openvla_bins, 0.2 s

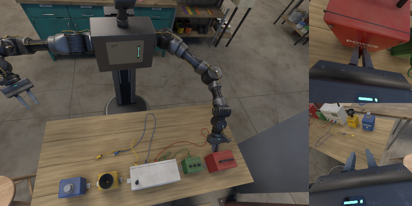R -604 9 752, 46 83 31, -71 55 -43, 30. L 399 318 1004, 3 94 33, -98 9 -19, 12. Camera 1020, 12 -52 -85

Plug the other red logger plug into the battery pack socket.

128 128 128 128 128 128 71 127 128 128 128 128 128 72
